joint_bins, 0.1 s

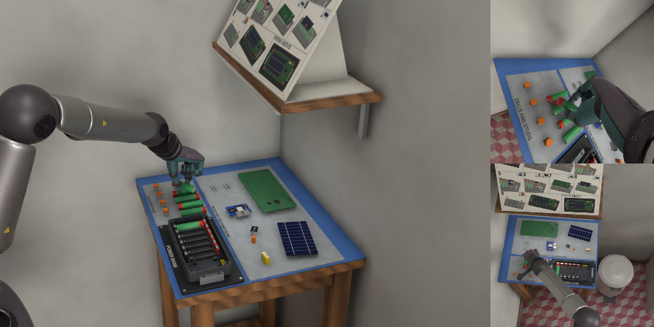R joints 10 27 30 93 -21 26 9, 612 160 57, 3 1 -100, 94 34 3, 5, tips 15 32 124, 16 60 125, 7 45 63, -10 42 56, -22 41 51. Torso joints 486. Base. Camera -9 -929 771, 53 71 -47, 80 -60 0

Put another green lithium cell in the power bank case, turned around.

108 124 107 132 113 134 166 0 128 128 128 128 128 128 128 128 128 128 128 128 128 128 128 128 128 128 128
